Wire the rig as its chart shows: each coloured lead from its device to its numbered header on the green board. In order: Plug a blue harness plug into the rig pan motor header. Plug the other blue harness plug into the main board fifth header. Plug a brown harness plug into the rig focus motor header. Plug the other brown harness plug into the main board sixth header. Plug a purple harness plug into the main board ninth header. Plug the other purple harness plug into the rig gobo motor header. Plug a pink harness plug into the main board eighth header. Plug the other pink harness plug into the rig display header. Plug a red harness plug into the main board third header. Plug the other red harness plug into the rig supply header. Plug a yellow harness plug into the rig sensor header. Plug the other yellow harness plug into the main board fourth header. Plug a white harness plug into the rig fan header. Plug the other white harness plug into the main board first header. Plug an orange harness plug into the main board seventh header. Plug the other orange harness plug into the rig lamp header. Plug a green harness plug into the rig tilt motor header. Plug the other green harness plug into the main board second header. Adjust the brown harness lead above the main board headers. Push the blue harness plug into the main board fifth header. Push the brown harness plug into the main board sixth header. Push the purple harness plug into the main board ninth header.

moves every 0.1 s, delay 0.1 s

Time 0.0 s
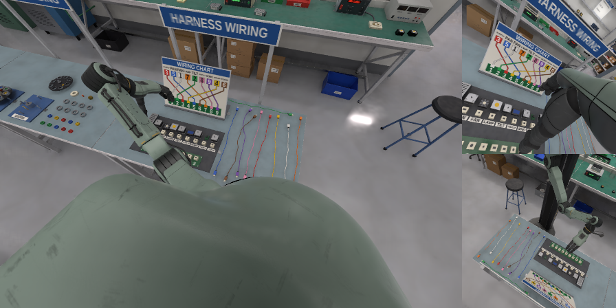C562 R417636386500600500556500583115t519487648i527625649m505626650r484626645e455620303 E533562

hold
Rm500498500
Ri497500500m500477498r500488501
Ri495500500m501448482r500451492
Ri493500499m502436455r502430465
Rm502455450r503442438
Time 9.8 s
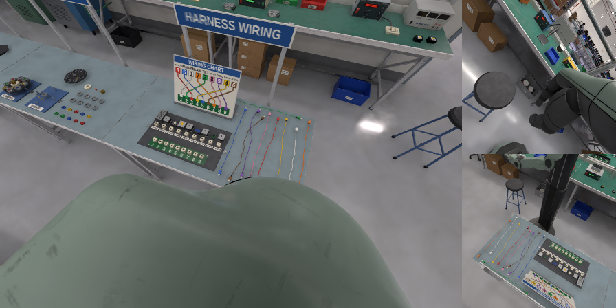C562 R650639138479597511477506403011t520535648i520578650m508552590r487548580e591601201 E533562

R500499502 B500500554
B500500558
R500500501 B500500561
B500500563
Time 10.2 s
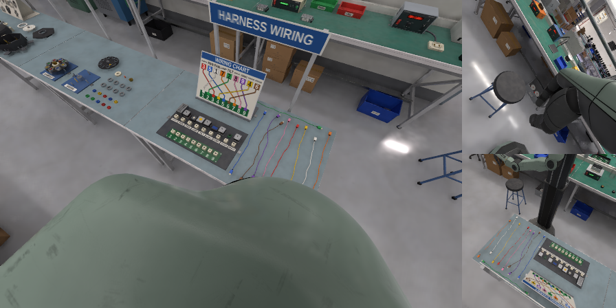C562 R650639138479597511477505403011t520535648i520578650m508552590r487548580e591601201 E533562

B500500565
B500500566
B500500565
B500500563
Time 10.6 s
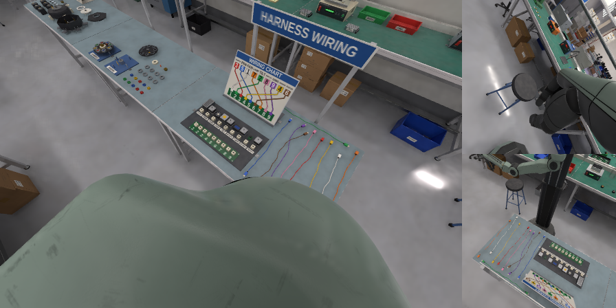C562 R650639138479597511477505403011t520535648i520578650m508552590r487548580e591601201 E533562

B500500561
B500500557
B500500552
B500500546
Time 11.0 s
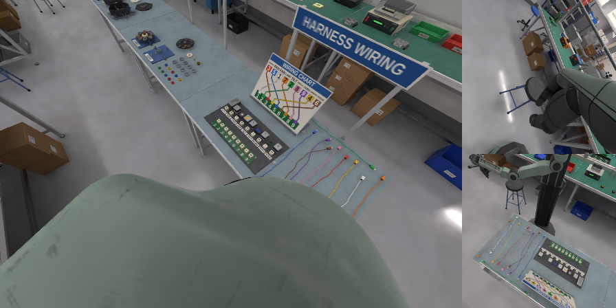C562 R650639138479597510477505403011t520535648i520578650m508552590r487548580e591601201 E533562

B500500540
B500500533
R499500499 B500500526
B500500518
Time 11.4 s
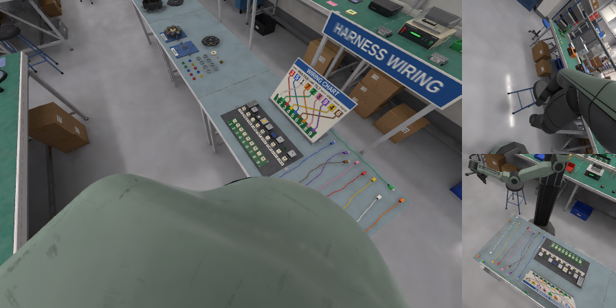C562 R650639138479597510477505403011t520535648i520578650m508552590r487548580e591601201 E533562

R499500498 B500500509
B501500504
R499499499 B502500506
B505500512
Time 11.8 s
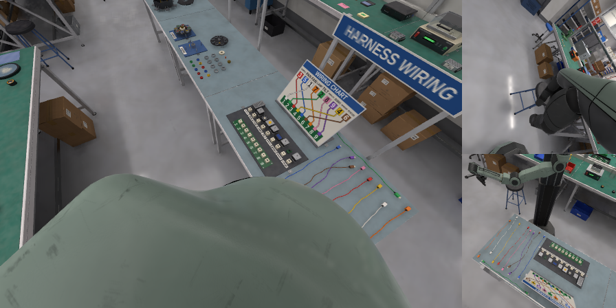C562 R650639138479597510477505403011t520535648i520578650m508552590r487548580e591601201 E533562

B508500520
R501500503 B511500527
B513500533
B515501539
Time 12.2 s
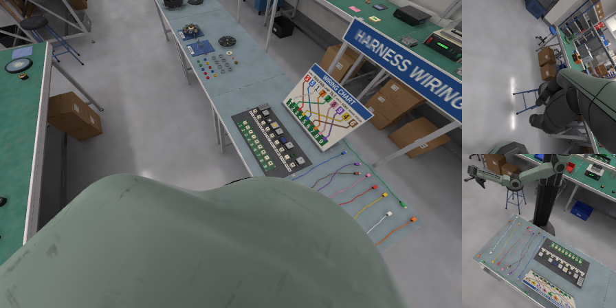C562 R650639138479597511477506403011t520535648i520578650m508552590r487548580e591601201 E533562

R500500501 B517501545
B519501549
B521501553
B522501558
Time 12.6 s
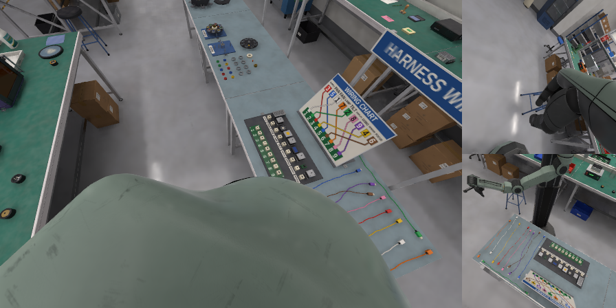C562 R650639138479597511477506403011t520535648i520578650m508552590r487548580e591601202 E533562

R500499502 B524501561
B525502564
B525502566
B526502566
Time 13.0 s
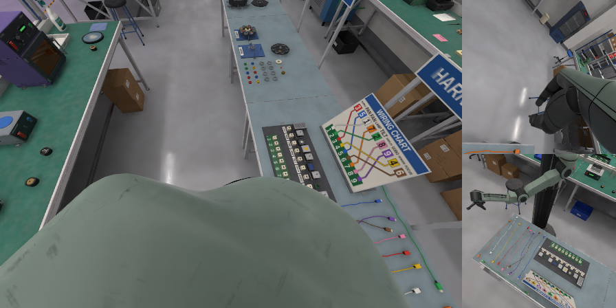C562 R650639138479597511477506403011t520535648i520578650m508552590r487548580e591601202 E533562

B526502566
B526502566
B526502565
B525502563
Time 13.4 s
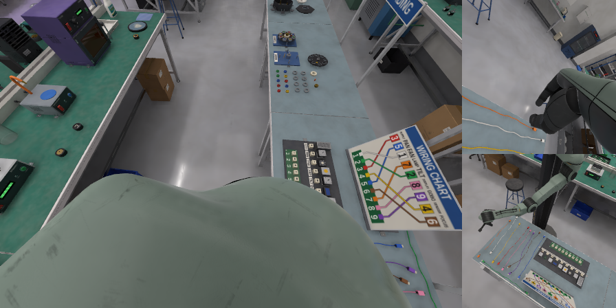C562 R650639138479597511477505403011t520535648i520578650m508552590r487548580e591601201 E533562

B524502561
B523502558
B521501554
B520501550
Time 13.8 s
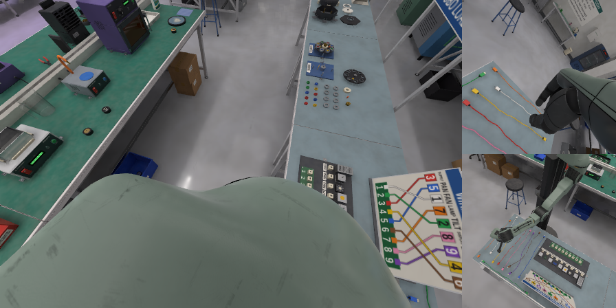C562 R650639138479597510477505403011t520535648i520578650m508552590r487548580e591601201 E533562

R499500499500500500500 B518501547
B516501542
B513501535
R499499499 B511501529
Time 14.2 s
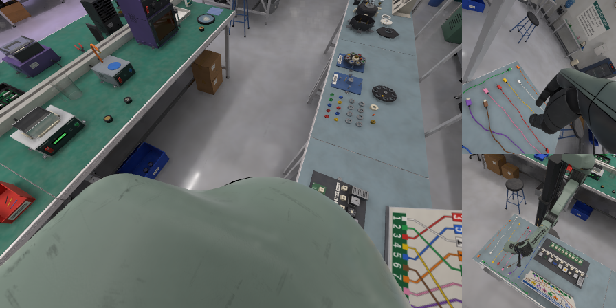C562 R650639138478597510477505403011t520535648i520578650m508552590r487548580e591601201 E533562

B509501523
R499500498 B506501516
R499500498 B503501509
hold
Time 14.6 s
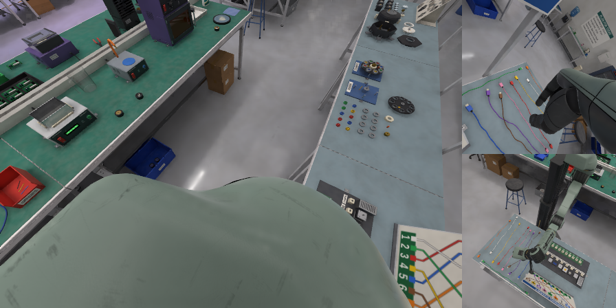C562 R650639138478597510477505403011t520535648i520578650m508552590r487548580e591601201 E533562

hold
B500500500
R500502501
R500508501e500508500
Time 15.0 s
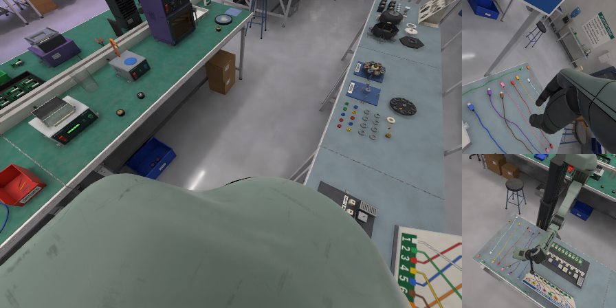C562 R650639138479597510477505403011t520535648i520578650m508552590r487548580e591601201 E533562

R500514501e500515500
R500519500e500519500
R500523499e500521500
R500526500e499523500
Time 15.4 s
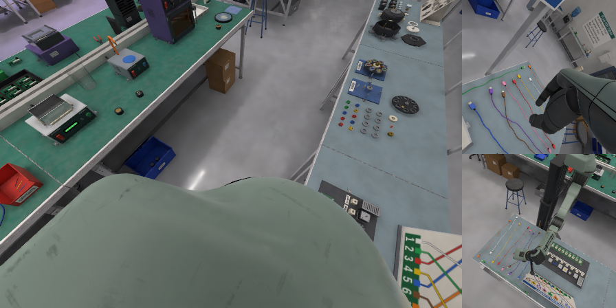C562 R650639138479597510477505403011t520535648i520578650m508552590r487548580e591601201 E533562

R500523500e500522500
R500521500e500521500
R500520500e500521500
R500520500e500521500
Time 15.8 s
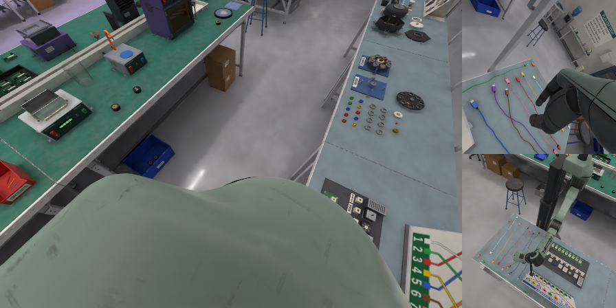C562 R650641138478597510477505403011t520535648i520578650m508552590r487548580e591601201 E533562

R500520500e500521500
R500519500e500521500
R499522501e500522500
R499521500e500521500
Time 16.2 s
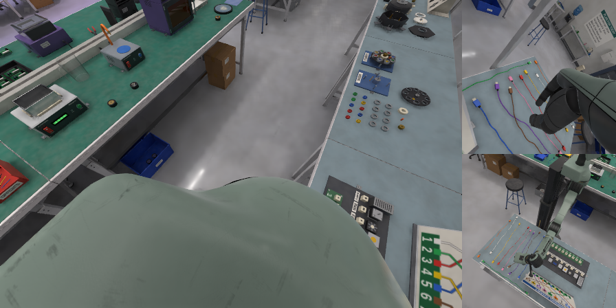C562 R650640138478597510477505403011t520535648i520578650m508552590r487548580e591601201 E533562

R500520500e500520500
R500518500e501519500
R500518500e500519500
R500514500e501518500
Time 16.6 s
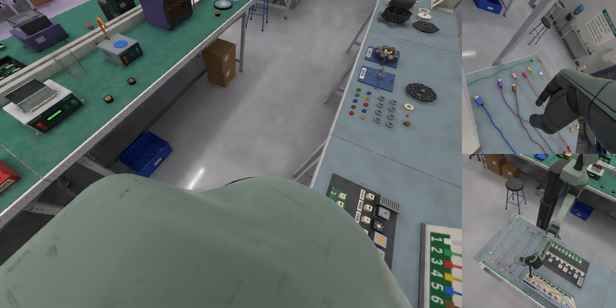C562 R650640138478597510477505403011t520535648i520578650m508552590r487548580e591601201 E533562

R500509500e501514500
hold
hold
hold
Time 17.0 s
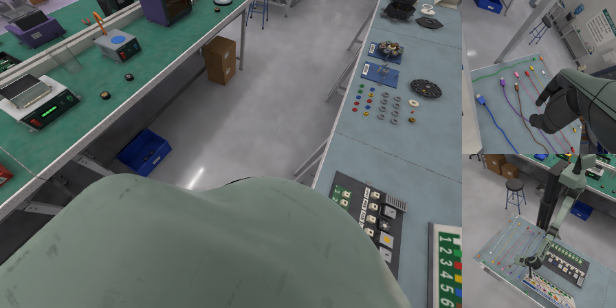C562 R650638138479597510477505403011t520535648i520578650m508552590r487548580e591601201 E533562

hold
hold
E497499
E484497
E460492
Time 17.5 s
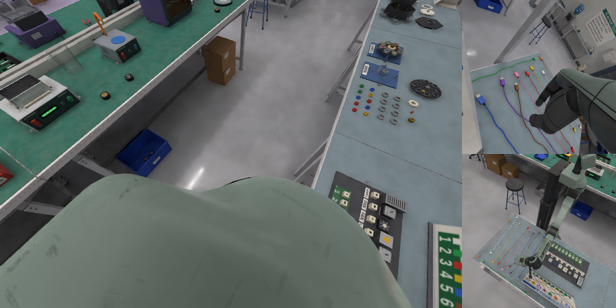C562 R650638138478597510477505403011t520535648i520578650m508552590r487548580e591601201 E533562

E431486
E402480
E376475
E356471
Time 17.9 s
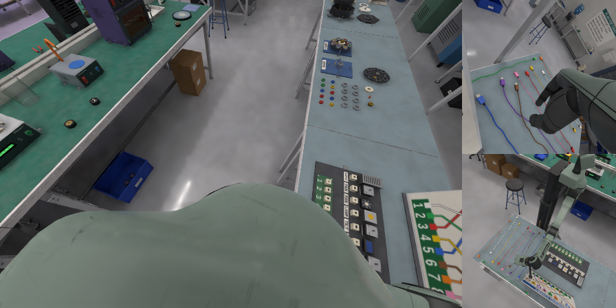C559 R669639177477597505502505400011t520535648i520578650m508552590r487548580e597602223 E519559

E343469
E336467
E337467
E344469
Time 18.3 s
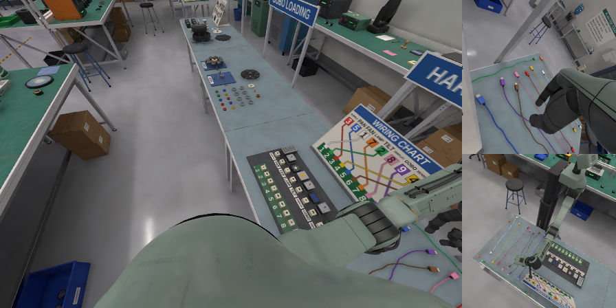C551 R668642289479597489563505422011t520535648i520578650m508552590r487548580e582604280 E481552

E359472
E380476
E407481
E438488
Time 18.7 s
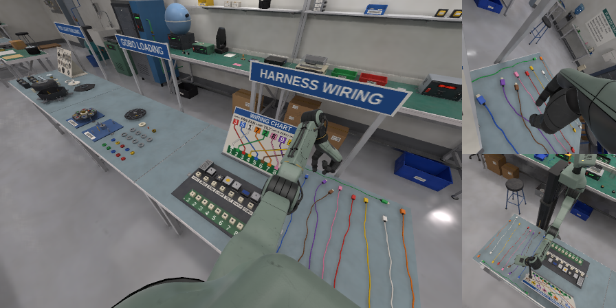C544 R599645374489597479597505476011t520535648i520578650m508552590r487548580e535607316 E444544

hold
hold
hold
hold
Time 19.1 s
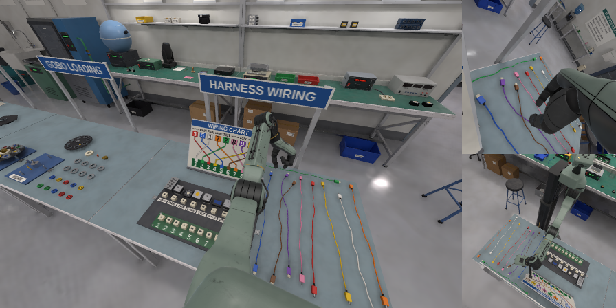C541 R566646391494597477600505497011t520535648i520578650m508552590r487548580e516608320 E432542

hold
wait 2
R500501501500494503500
R500503502499486507500
R500505504496479510500
